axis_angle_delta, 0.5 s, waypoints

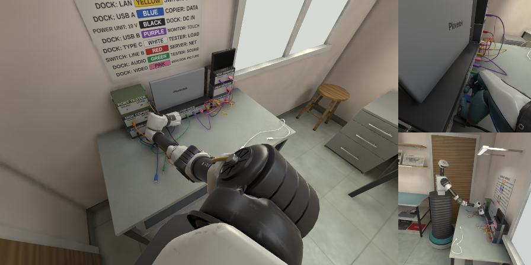R 548 -540 837, 48 -27 -84, -43 -90 4, 5, tips 18 32 108, 18 59 108, 6 45 63, -10 43 56, -22 42 51. Base. Head -56 48. Camera 40 -69 1496, 36 -55 -75, -83 -56 1

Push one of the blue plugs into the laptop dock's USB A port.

position: -1.9 1.0 -0.9; rotation: -0.35 0.94 -0.02 0.2; gripper: 1.0; thumb: 0.0 -0.3 0.0; index: 0.0 0.5 0.0; middle: 0.0 -0.1 0.3; ring: 0.0 -0.1 0.2; little: 0.1 -0.2 0.1
base: 0.0 0.0 0.0
